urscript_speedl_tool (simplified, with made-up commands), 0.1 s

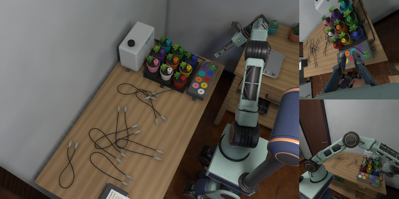R 408 1296 1051, -62 78 -9, 43 43 79, 24. Base. Camera 1511, 0 87 50, 100 0 0

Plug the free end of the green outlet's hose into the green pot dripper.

speedl(in_tool([0.059, -0.166, 0.114, 0.01, -0.08, 1.15]), a=5)
rq_move(210)
set_base([0.000, 0.000, 0.00])
